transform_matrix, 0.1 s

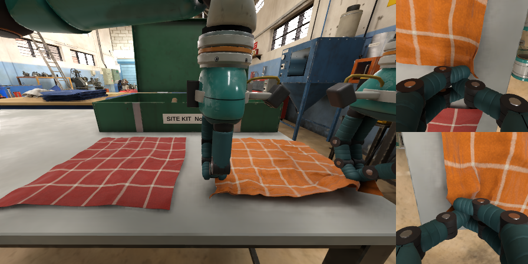R 364 -244 40, 3 0 -100, 100 1 3, 0, tips 0 0 140, 12 -1 142, -12 6 146. L 370 -26 39, 3 2 -100, -100 -1 -3, 0, tips 0 -2 140, 12 0 143, -12 0 143. Base. Head 0 20. Camera 186 0 172, 94 0 -34, 0 -100 0
right matrix: -0.006 0.999 0.034 0.364 1.000 0.006 -0.003 -0.244 -0.003 0.034 -0.999 0.040; gripper: 0.000; thumb: 0.000 0.000 0.140; index: 0.012 -0.001 0.142; middle: -0.012 0.006 0.146
left matrix: 0.010 -0.999 0.031 0.370 -1.000 -0.009 0.024 -0.026 -0.024 -0.031 -0.999 0.039; gripper: 0.000; thumb: 0.000 -0.002 0.140; index: 0.012 0.000 0.143; middle: -0.012 0.000 0.143
base: 0.000 0.000 0.000
head: 0.000 0.348

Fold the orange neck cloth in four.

right matrix: -0.006 0.999 0.032 0.364 1.000 0.006 -0.003 -0.244 -0.003 0.032 -0.999 0.042; thumb: 0.000 0.017 0.129; index: 0.012 -0.014 0.135; middle: -0.012 -0.015 0.134
left matrix: 0.010 -0.999 0.031 0.370 -1.000 -0.009 0.025 -0.026 -0.025 -0.031 -0.999 0.041; thumb: 0.000 -0.015 0.132; index: 0.012 0.012 0.137; middle: -0.012 0.012 0.137
head: 0.002 0.349
